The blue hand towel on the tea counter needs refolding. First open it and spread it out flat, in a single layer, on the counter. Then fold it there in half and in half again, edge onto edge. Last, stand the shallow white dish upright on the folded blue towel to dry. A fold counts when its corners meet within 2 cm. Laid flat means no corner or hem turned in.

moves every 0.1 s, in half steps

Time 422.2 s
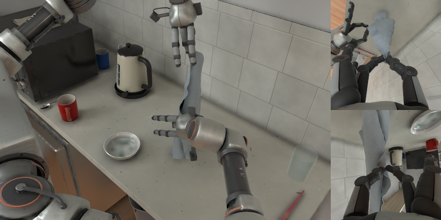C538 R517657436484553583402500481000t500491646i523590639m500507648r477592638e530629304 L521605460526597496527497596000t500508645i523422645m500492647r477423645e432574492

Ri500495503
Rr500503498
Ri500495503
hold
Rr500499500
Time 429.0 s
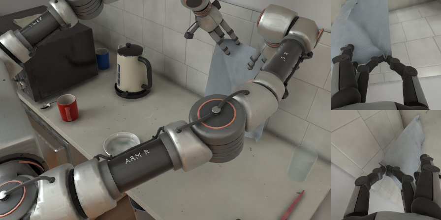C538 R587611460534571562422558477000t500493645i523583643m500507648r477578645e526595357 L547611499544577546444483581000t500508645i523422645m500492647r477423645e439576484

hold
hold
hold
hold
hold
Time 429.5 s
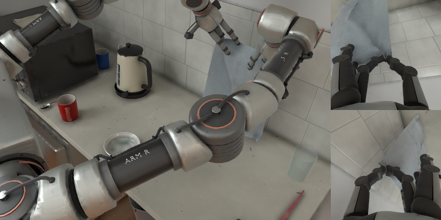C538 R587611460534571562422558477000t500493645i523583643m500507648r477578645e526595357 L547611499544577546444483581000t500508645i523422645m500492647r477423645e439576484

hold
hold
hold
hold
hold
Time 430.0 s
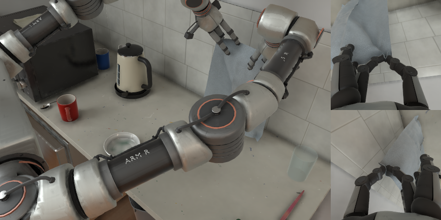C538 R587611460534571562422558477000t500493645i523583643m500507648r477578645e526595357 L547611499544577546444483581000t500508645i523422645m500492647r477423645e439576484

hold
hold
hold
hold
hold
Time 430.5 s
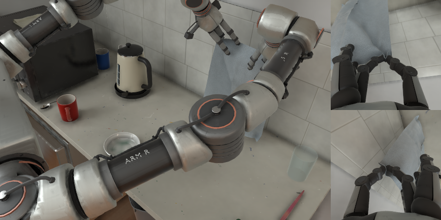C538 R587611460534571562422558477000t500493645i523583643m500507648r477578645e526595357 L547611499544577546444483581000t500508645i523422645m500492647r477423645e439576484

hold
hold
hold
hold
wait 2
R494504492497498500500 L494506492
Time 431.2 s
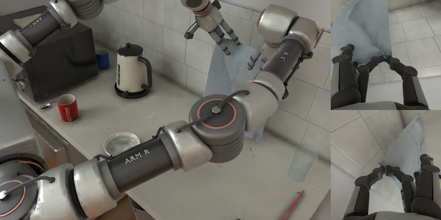C538 R587612460534571562422558477000t500493645i523583643m500507648r477578645e526595357 L547611499544577546444483581000t500508645i523422645m500492647r477423645e439576484

R485512480496498502500 L483512483496500502500
R471520466493498502500 L469518469493500505500
R459528452490496502500 L456528453494500508500
R450534442488494505500 L445536444492498509500
R441544437484492507500 L441544437489498509500
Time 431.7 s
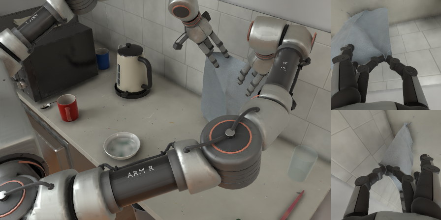C538 R576619448530577556421553469000t500493645i523583643m500507648r477578645e530595342 L535619487540582542445485582000t500508645i523422645m500492647r477423645e434573489

R442554438484492507500 L442554441488500511500
R447560445484492507500 L447562445487500512500
R450570450481492507500 L452570449487500512500
R455578454481492507500e504514464 L455578454487500512500
R458580454482492509500e504518470 L456582456487500512500
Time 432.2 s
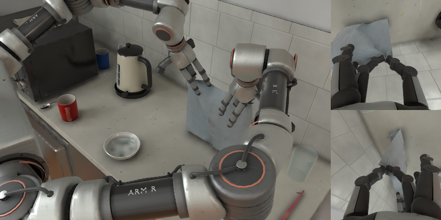C538 R563636435523586546421545457000t500493645i523583643m500507648r477578645e532599328 L522636474532589533446488584000t500508645i523422645m500492647r477423645e431576494

R458582454482492509500e503518471 L456580456487500512500
R456582456481492507500e502520476 L456582456488500514500
R457580458482492506500t500532478 L458582457490500512500e510528506
R458580457484492507500 L458580457488500511500e510528506
R456580456482492509500 L456580456487500512500e513536506
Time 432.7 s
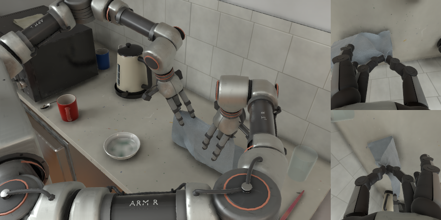C538 R551659422515593533423532445000t500494645i523583643m500507648r477578645e533605320 L510659461522595523448491585000t500508645i523422645m500492647r477423645e434584497

R456578453481492507500 L456578453487500512500e513540506
R455576451482492506500 L455576451488500511500e513538503
R452574452484492507500 L452576452488500511500e513540503
R450574450482492509500 L450574450487500512500e514542502
R452572452482492506500 L453574450487500512500
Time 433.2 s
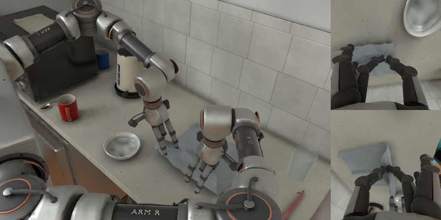C538 R536682407506598516426516434000t500493645i523583643m500507648r477578645e533611315 L496683446510599511448496585000t500508645i523422645m500492647r477423645e437595498

R452574452482492506500 L453574450488500511500
R453570453484494507500 L453572453489500509500
R456566453485494506500 L455568454489500509500e515538492
R459560458489494504500 L458562454491500508500e529474456
R463554461492496504500 L461554459495500506500e540420421
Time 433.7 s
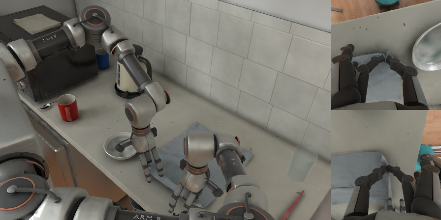C538 R524701394501600503430503429000t500493645i523583643m500507648r477578645e533618313 L483702433502600502449499586000t500508645i523422645m500492647r477423645e443601493

R468544463493498502500 L469542469496500505500e538422412
R475536471496498502500 L477534475e528448427
R482526485 L483524486e518474450
R486516491496500502500 L488516493497500500500e510490472
R494508495 L495510496e505498488
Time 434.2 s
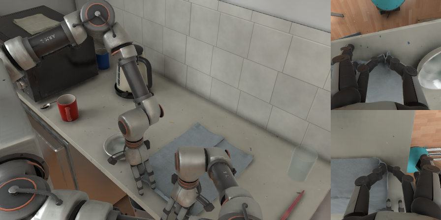C538 R518709388500600499431500428000t500494645i523583643m500507648r477578645e532622311 L477709427500600500449500586000t500508645i523422645m500492647r477423645e451589475

R500504500500500500500m500452459 L498508499499500502500t500468478i500499499m500546462r500499500e504504495
Rt500522486i500505497m500462473r500507497 Lt500477486i500493496m500536475r500493497
R500500500t500502496i500514491m500488491r500514493 Lt500498496i500486492m500510493r500486493
Rt500488500i500515490m500509498r500518489 Lt500513500i500482490m500489499r500483490
Rt500485501m500513499 Lt500515500i500484489m500485500
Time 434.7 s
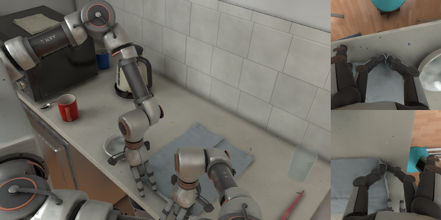C538 R518709388500600500431500428001t500490643i523595636m500509646r477591638e532622311 L477710427500600500449500586004t500512644i523408637m500490645r477409638e451589475

Rt500484502i500506495m500514500r500513491 L502502501t500516501i500487490m500483501r500487490
Rt500491501i500504496m500509501r500508494 Lt500514501m500490501r500490492
Rt500497500i500504497m500503500r500506496 Lt500511500
Ri500507494r500503498 Lt500508500
Rm500499500 Lt500499500m500503499r500499500
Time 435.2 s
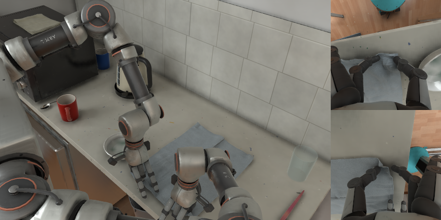C538 R518709388500600500431500428023t500479645i523600632m500520647r477603629e532622311 L478710427500600500449500586031t500527644i523398630m500479646r477397629e451589475

Ri500504496 Lt500488498i500504503m500514496r500504504
Lt500477493i500506505m500527488r500506505
Rr500501499 Lt500470487i500506505m500537479r500508507
Lt500479491i500506505m500524487r500507506
Lt500489497i500506505m500511497r500506504
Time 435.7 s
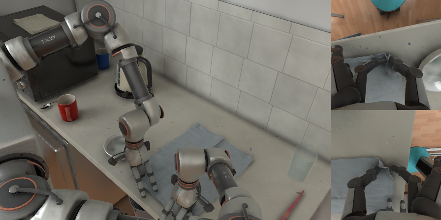C538 R518709388500600500431500428023t500479645i523602629m500519647r477601630e532622311 L478710427500600500449500586000t500512641i523404634m500496640r477405636e451589475

R498500496r500502498 L500496500t500495500i500507505m500503501r500505504
R494500492 L502492501t500497500i500507504m500500502r500504503
R488498487 L502488501t500498500i500507504m500498502r500505503
R483496483 L503484503500502500500t500499500i500507504m500497502r500502501
R483486483 L506478505500508500500t500500501i500506503m500496502r500498499
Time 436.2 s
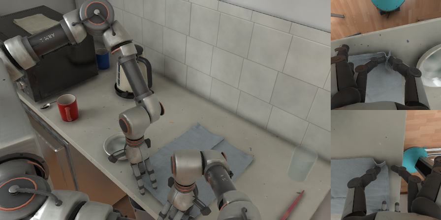C538 R515709385500600500431500428023t500479645i523602629m500519647r477601631e532622309 L478707428500600500450500587001t500512643i523415641m500493643r477413641e450588476

R488476487 L506474508500514500500i500501500m500496502r500498498
R498470499 L509472511500522500500t500501501i500496497r500497498
R509468511 L514474514500528500500i500492495m500497502r500496497
R520470522 L517478517500530500500t500508501i500485490m500490502r500488491
R528476532 L516484519500530500500t500510501i500487491m500489501
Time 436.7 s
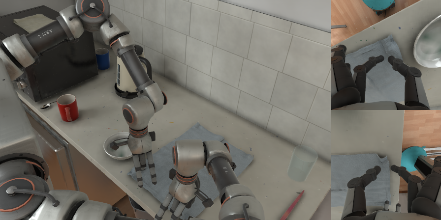C538 R517700387500600500431500428023t500479645i523602629m500519647r477601631e532619308 L482700431500600500472500596012t500515644i523407636m500486646r477405635e446586481

R530484533 L517488517500528500500m500491501r500490492
R530490530 L514492514500524500500i500494496
R523494522 L509496511500516500500i500496497
R512496513 L506498505500510500500e496514515
R506498505 Li500499499
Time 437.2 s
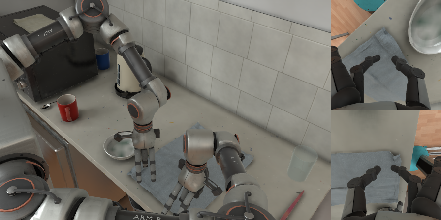C538 R523698393500600500431500428023t500479645i523602629m500519647r477601631e533618314 L484698434500600499489500599025t500523645i523398630m500480647r477397629e445588486

hold
R500500500
hold
Rt500502500m500497500r500502498 L500500500500502500500t500498500m500503500
R499502502t500505500m500495500e500494503 L500502497500508500500t500495500m500505500e500506503
R496504502m500495500 L501504493500516500500m500505500e502518507
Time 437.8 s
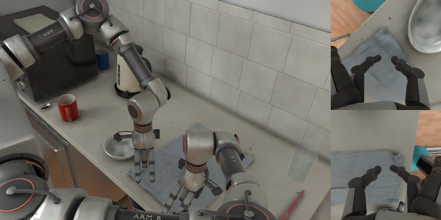C538 R523698393500600500431500428017t500481645i523602629m500516647r477601631e533618314 L485699434500600500493500600021t500521645i523397629m500482647r477397629e445589486

R493508505t500504500m500496500r500502498 L500506487500530500500t500495500m500505500e504532511
R491512508t500507498i500498502m500489496r500501499 L500510484500542500500t500495500
R487514510t500501500i500501500m500499500r500502498 L500514479500552500500t500493498i500502502m500511496r500502501
R485516511t500505498i500499501m500491497r500502498 L501514474500560500500t500499500i500499500m500501500r500501500
R487516510t500499501i500501499m500504502r500504496 L499516476501560498500t500495498i500501501m500508497r500501500
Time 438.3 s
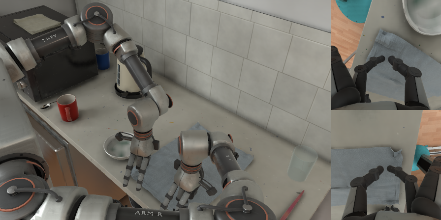C538 R520702396500600500431500428005t500486644i523602630m500509645r477600632e533619317 L485702428500600500540500592007t500514644i523397629m500490645r477399630e447597486

R487518510 L498518477501556498500t500501501i500500499m500496502r500498499
R489522507i500503497 L498522480500548500500
R492526504r500503498 L497524487500536500500i500497497
R497526495 L491524498500522500500i500496496
R504522483r500503497 L484522507500510500500i500496496
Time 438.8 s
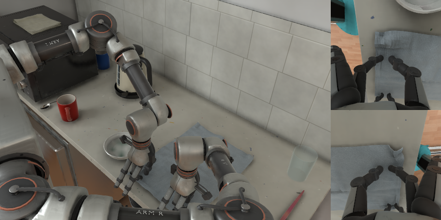C538 R518708396500600500431500428010t500485645i523600632m500513647r477601630e533622320 L483708425500600500569500572010t500515645i523400632m500487647r477397629e449602484

R507514470r500501499 L472514515i500496496
R508508462r500501499 L464508522
R509504461 L465504523i500496496
R508500465 L469500521
R506500474 L477500515
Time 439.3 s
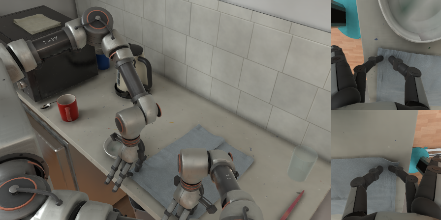C538 R520710386500600500431500428010t500485645i523600632m500513647r477603629e532623310 L474710431500600500569500572011t500515645i523401632m500487647r477397629e446601489

R506502484 L487502510e494494508
R504504493 L493504505e497496503
R503506497 L497506503e501500498
R501506498m500501500
hold
hold
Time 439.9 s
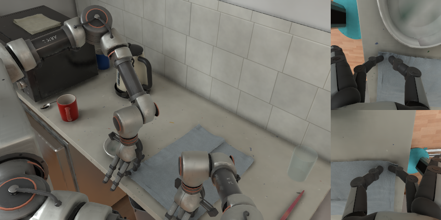C538 R521710385500600500431500428010t500485645i523600632m500513646r477603629e532623308 L473710432500600500569500572010t500515645i523401632m500487646r477397629e445600490

Lm500498500
Rm500502500
Rm500502501
Lm500498501
R501504498 L500504500
R501498498 L500496500
R503488500 L502486501t500501501
R508474509502506501500 L509474508498500499500
R516464521504514501500m500499500 L521466518497498497500m500501500
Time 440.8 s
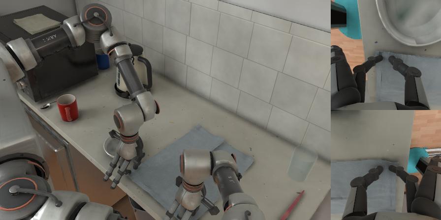C538 R522707386500600501429500429012t500485645i523600632m500514647r477603629e532622308 L474707432500600500569500572012t500516645i523401632m500485647r477397629e444598491

R531464541510524501500e503484515 L540466533494496495500
R545468559514532502500 L557470548494496492500t500499500
R558478575517542504500 L572476560492494491500
R567486585520550504500 L584484568491494489500
R570488588522552502500 L589488572490494487500
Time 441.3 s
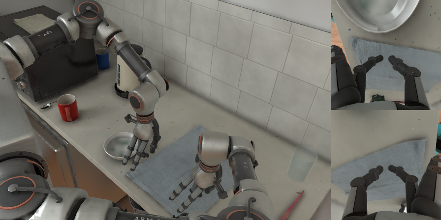C538 R535700403500599514409506458011t500485645i523600632m500513647r477603629e533621315 L491699446508599493566500575011t500515645i523401632m500486647r477397629e436599501

R567490588523550501500 L587492573490492487500
R565498584521550500500 L584498571490492487500
R565506581520550501500e502512557 L583506569492494485500
R564514580520548501500 L581514568493494486500e499542504
R562516578520546501500 L581518568492494488500
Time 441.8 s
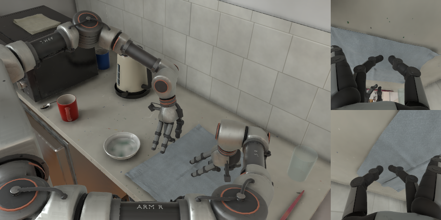C538 R553700427508595530400507506011t500485645i523600632m500513647r477603629e533625330 L514700466520597485561500579011t500515645i523401632m500486647r477397629e433611506

R562518576521546500500 L581518565492494488500
R559524573520544501500 L576522562492492488500
R551524564516538500500 L566524555493494489500
R541528550514530499500 L554530545495496491500
R534528534510520498500 L536530535498496493500
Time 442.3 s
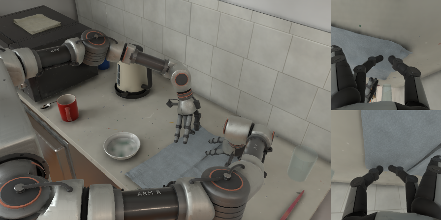C538 R569706446520590540410501543011t500485645i523600632m500513647r477603629e530633347 L534706482529593479557501582011t500515645i523401632m500486647r477397629e438627501

R530526520504512498500 L518526528
R531520513503506500500 L504518532501498496500
R535512511 L496512536
R538506508 L493506539
R535504508 L495502537t500501500
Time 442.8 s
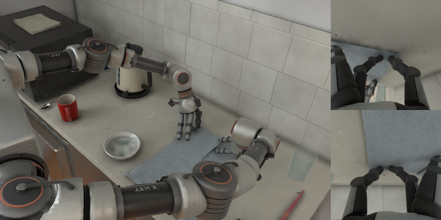C538 R578710450522589541412499548010t500486645i523600632m500513647r477603629e526638355 L535710492531593479556500583010t500514645i523401632m500486647r477397629e437633500

R527504505 L495502527
R519504503 L499504517
R509506502t500498501 L501506508t500501500
R503508500 L500508500t500502500
L500508500
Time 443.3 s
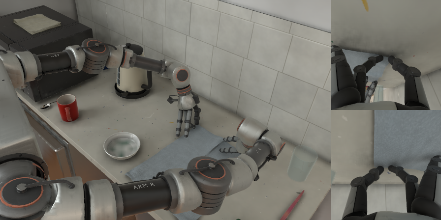C538 R582710451522588541413499548009t500486644i523600632m500513647r477603629e524640360 L534710496532593479556500583010t500514645i523401632m500486647r477397629e436634500

Rt500497501m500500499
hold
Lt500502501
Rm500501500
Rt500496502
Lt500503501
L502506501
R503500500t500496502 L502500501m500499500
R501492498t500495502 L500490500
R497478495498494499500 L497476495500502503500
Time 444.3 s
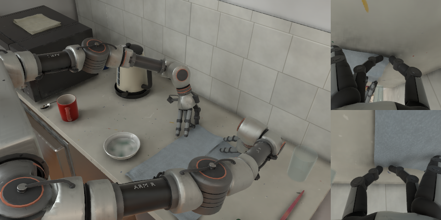C538 R582709451522589541413500548013t500483646i523600632m500514646r477603629e525639359 L534709497531593479555500583012t500516645i523401632m500486647r477397629e436633501

R489464488496486499500t500498499m500503500 L490464487502502504500t500502500m500497500
R478460479490476499500t500494499m500508501 L481460476505504507500t500507500m500492500
R472464468486466498500t500490499m500512501 L472464468506506508500t500511500m500488500
R464470462481456497500t500491499m500510500 L465470460508506509500
R459478455478448498500 L461476454510506513500
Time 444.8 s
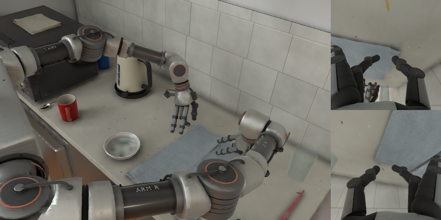C538 R576700444514592536403506523030t500475645i523600631m500523647r477603629e529632350 L528700489525595483559499581031t500525645i523401632m500477647r477397629e434622505

R456480453477444499500 L457482451511508515500
R453484450476444498500 L457484448510508513500
R455488451476444498500 L456488447508508515500e508456491
R455490451476442498500 L454492449510508516500e507458488
R453494450476442498500 L454494449511508515500
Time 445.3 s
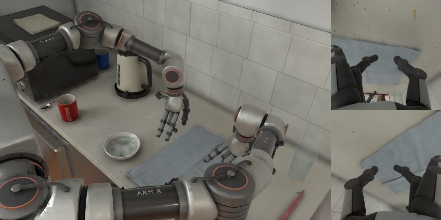C538 R563696430502598519406509468036t500472645i523600631m500526646r477603629e532626342 L515696476512599492565499576036t500528645i523401632m500474647r477397629e434609504

R452498452476444498500 L456496450510508513500
R458498457478450498500 L459498455508506512500
R466498466483460499500 L466498463507506511500
R480500480489478501500 L481498479504504508500
hold
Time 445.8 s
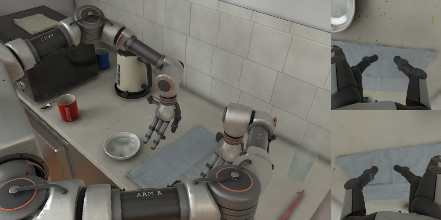C538 R553695419500600503426502433036t500472645i523600631m500526646r477603629e533622338 L505695465502600499569500573036t500528645i523401632m500474647r477397629e437604501

R500502500499498502500
hold
hold
R494500495497494500500 L494500492502500501500
R489500488496488499500 L489500488503502503500
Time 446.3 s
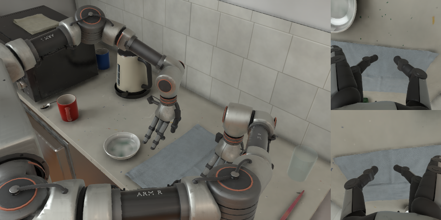C538 R553695419499600502427501432036t500472645i523600631m500526646r477603629e533622339 L505695465501600499569500573036t500528645i523401632m500474647r477397629e437604500

R492500491496492499500 L494500492
hold
L500500500
hold
hold
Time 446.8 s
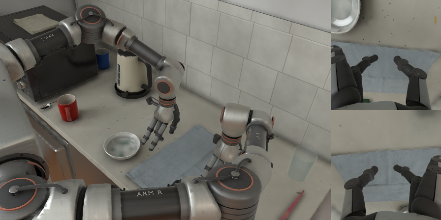C538 R552695418500600500430500428036t500472645i523600631m500526646r477603629e533622338 L504695463500600500570500572036t500528645i523401632m500474647r477397629e438603500

R501506498 L501506498
R501516496 L503516497
R501528493 L504528493
R502538488 L505538491
R500544487 L505544491
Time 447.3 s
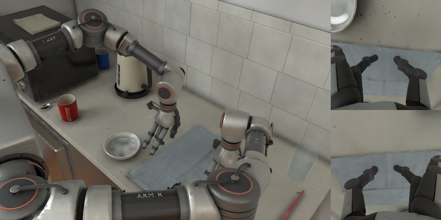C538 R552701416500600499430499428036t500472645i523600631m500526646r477603629e533625337 L505701462500600500570500572036t500528645i523401632m500474647r477397629e440607498

R502546488 L505546491
R499540492 L505538494
R500528494 L501530496
R500518497 L500518500
R500510500 L500510500
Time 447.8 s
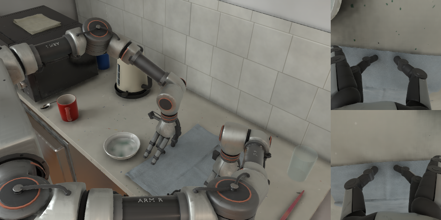C538 R552710414500600500430500428036t500472645i523600631m500526646r477603629e532629337 L506710461500600500569500572036t500528645i523401632m500474647r477397629e442613497

hold
hold
Rt500502501i500503498m500498501 Lt500497500i500496497m500502500
Rt500504501m500496501 Lt500495500m500505500
hold
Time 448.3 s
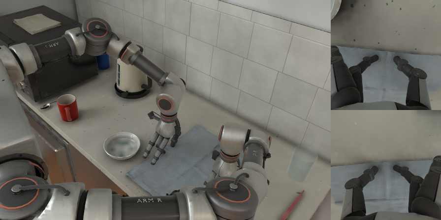C538 R552710414500600500430500428033t500473645i523602630m500524647r477603629e532629337 L506710460500600500569500572032t500526645i523398630m500476646r477397629e442613496

Rt500505500m500495500 Lt500495500
Rt500506500m500495500 Lt500495500m500504500
Rt500506500m500495500 Lt500495500m500504500
R500508500t500506500m500495500 Lt500495500m500504500
Rt500506500m500495500 Lt500495500m500504500
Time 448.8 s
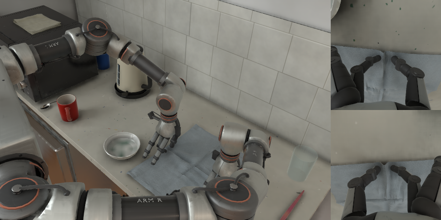C538 R552710414500600500430500428021t500479645i523602629m500518646r477603629e532629337 L506710461500600500569499572022t500521645i523397629m500482646r477397629e442613496

Rt500505500m500495500 Lt500495500m500504500
Rt500505500m500495500 Lt500495500m500504500
Rt500505500m500495500 Lm500504500
Rt500505500m500495500 Lt500496500m500504500
Rt500505500m500495500 Lt500496500m500504500
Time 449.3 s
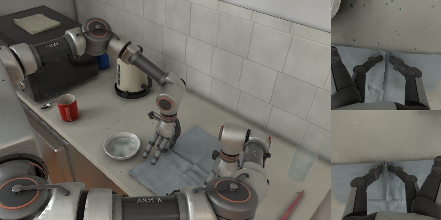C538 R552710414500600500430500428009t500485645i523602629m500511646r477603629e532629337 L506710461500600500569499572012t500516645i523397629m500486646r477397629e442613496

Rt500505500m500495500 Lt500496500m500504500
Rt500505500m500496500 Lt500496500m500504500
Rt500504500m500496500 Lt500496500m500504500
Rt500504500m500496500 Lt500496500m500504500
Rt500499500m500495500 Lt500497501m500504501
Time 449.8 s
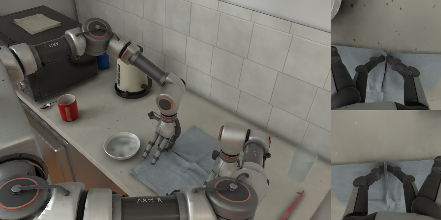C538 R552710414500600500430500428000t500489645i523602629m500507647r477603629e532629337 L506710460500600500569500572001t500511644i523397629m500491646r477397629e442613496

Rt500501500m500498500 Lt500497501m500504501
Rt500513494i500497502m500480490r500497503 Lt500496500m500505500
Rt500526486i500494505m500465476r500494505 Lt500495500m500506500
Rt500533478i500494505m500456462 L500508503t500499499m500503499
Ri500494505r500494505 Lt500487494i500503502m500521489r500502502
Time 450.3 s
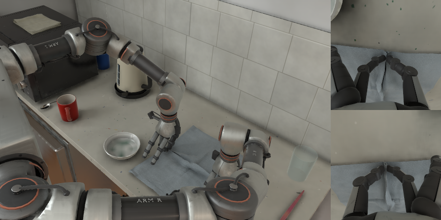C538 R552710414500600500430500428000t500490645i523597633m500506646r477597634e532630337 L506710460500600500569500572000t500510646i523397629m500493648r477397629e442613497

Ri500494505m500456463r500494505 Lt500475485i500506505m500537474r500505505
Rt500532479i500493505r500493505 Lt500467478i500506505m500547461r500506505
Ri500493504r500493505 Lt500467478i500506505r500507505
Ri500493504 Li500506505r500506505
Ri500493504r500494503 Li500507505r500507505
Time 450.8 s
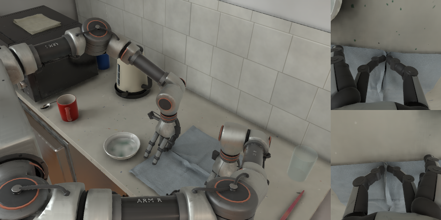C538 R552710414500600500430500428000t500490644i523588640m500506646r477589640e532630337 L506710460500600500569500572000t500509645i523406636m500493647r477405636e442613497

Ri500493504r500495503 Li500507504r500507504
Ri500493504r500495503 Li500507504r500507504
Ri500493503r500495503 Li500507504r500507504
Rr500496502 Li500507504r500507504
Rr500498501 Li500507504r500507504
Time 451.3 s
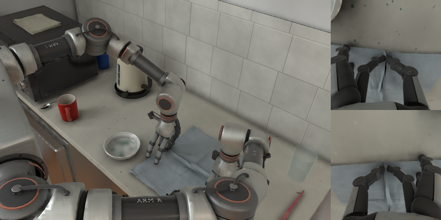C538 R552710414500600500430500428000t500490644i523578645m500506646r477582644e532630337 L506710460500600500569500572000t500509645i523416642m500493647r477416642e442613497

Ri500499501r500499500 Li500506503r500506503
Rr500499500 Li500505502r500505502
hold
Rr500497501
Rr500497501
hold
R500502500 L502502501
R500492500 L502494501
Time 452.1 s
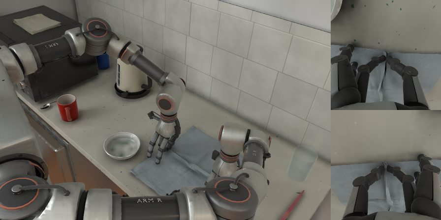C538 R552710414500600500430500428000t500490644i523578645m500506646r477578645e532629337 L506710460500600500569500572000t500509645i523422645m500493647r477422645e442613497

R502478501 L502478501
R500466500 L500464500
R498460499 L497460500
R500460500 L498462499e496474502
R500472500 L501472498e497480500
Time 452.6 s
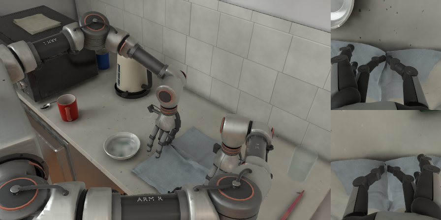C538 R552701414500600500430500428000t500490644i523578645m500506646r477578645e533625335 L505701461500600500569500572000t500509645i523422645m500494647r477422645e440607498

R502484501 L502482501e498484499
R502492501
L500498500
hold
hold
